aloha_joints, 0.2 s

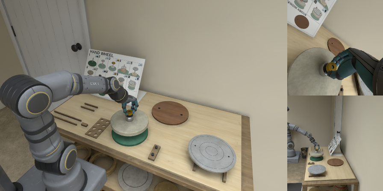R joints -11 -13 -20 130 -29 30 37, 422 -82 151, -1 0 -100, 91 -43 -1, 22, tips 10 19 104, 18 55 106, 4 53 105. Torso joints 451. Base. Camera -189 -417 701, 77 33 -55, 41 -91 2
[-0.200, -0.233, -0.348, 2.276, -0.504, 0.518, 0.643, 0.27, 0.010, 0.019, 0.104, 0.018, 0.055, 0.106, 0.004, 0.053, 0.105, 0.451, 0.000, 0.000, 0.000]

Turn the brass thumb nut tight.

[-0.084, -0.107, -0.079, 2.174, -0.751, 0.847, 1.437, 0.08, 0.016, 0.036, 0.099, 0.017, 0.044, 0.101, 0.004, 0.048, 0.103, 0.451, 0.000, 0.000, 0.000]
